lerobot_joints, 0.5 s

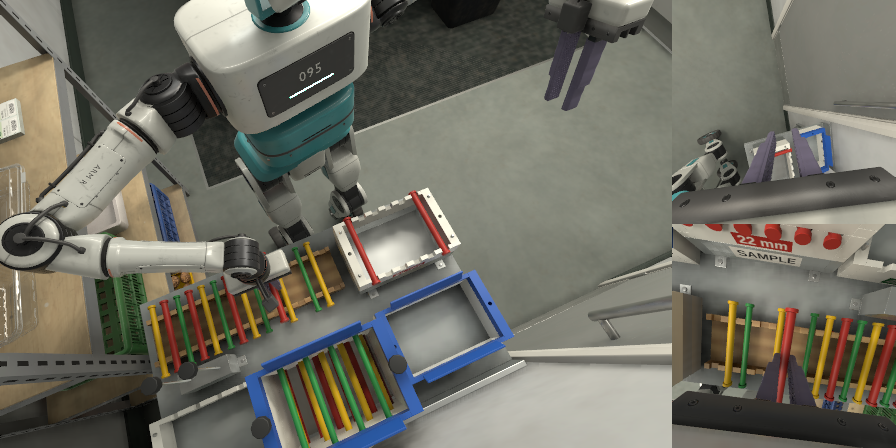R joints 100 67 -120 127 -100 71 -108, 342 -285 78, 0 0 -100, -20 -98 0, 15. L joints 149 65 -117 104 -69 93 -66, 448 338 419, 34 -7 -94, 92 -20 34, 30. Torso joints 380. Base. Camera 589 -220 912, -33 18 -93, 56 82 -4
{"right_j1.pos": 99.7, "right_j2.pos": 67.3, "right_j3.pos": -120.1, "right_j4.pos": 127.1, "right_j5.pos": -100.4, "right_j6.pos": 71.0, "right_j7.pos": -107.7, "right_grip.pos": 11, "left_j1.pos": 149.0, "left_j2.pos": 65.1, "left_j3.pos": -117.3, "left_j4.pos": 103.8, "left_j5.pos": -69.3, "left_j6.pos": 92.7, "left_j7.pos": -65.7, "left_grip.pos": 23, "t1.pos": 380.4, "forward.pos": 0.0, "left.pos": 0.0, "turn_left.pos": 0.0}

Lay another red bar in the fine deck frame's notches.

{"right_j1.pos": 102.4, "right_j2.pos": 47.9, "right_j3.pos": -112.0, "right_j4.pos": 123.6, "right_j5.pos": -88.7, "right_j6.pos": 74.9, "right_j7.pos": -94.5, "right_grip.pos": 0, "left_j1.pos": 148.8, "left_j2.pos": 65.5, "left_j3.pos": -117.5, "left_j4.pos": 104.3, "left_j5.pos": -69.6, "left_j6.pos": 92.3, "left_j7.pos": -65.5, "left_grip.pos": 23, "t1.pos": 384.3, "forward.pos": 0.2, "left.pos": 0.0, "turn_left.pos": 0.0}
